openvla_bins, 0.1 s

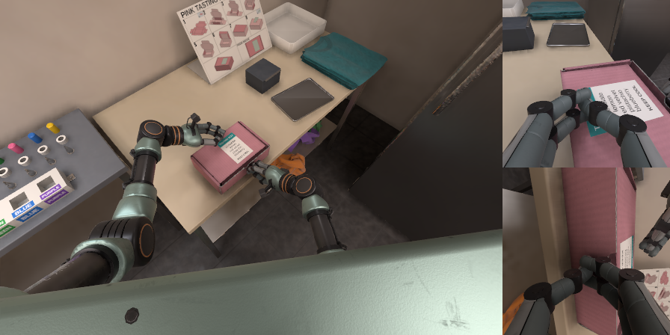R 3 11 806, -68 -23 70, -34 -75 -57, 0, tips 0 -1 143, 12 1 145, -12 1 145. L -108 -116 804, 77 -11 63, 46 77 -43, 0, tips 0 -1 143, 12 -2 146, -12 4 143. Base. Camera 747, 0 -49 -87

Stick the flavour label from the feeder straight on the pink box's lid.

128 128 128 128 128 128 0 128 128 128 128 128 128 128 128 128 123 124 134 128 127 125 0 128 131 130 128 126 128 128 126 129 128 128 128
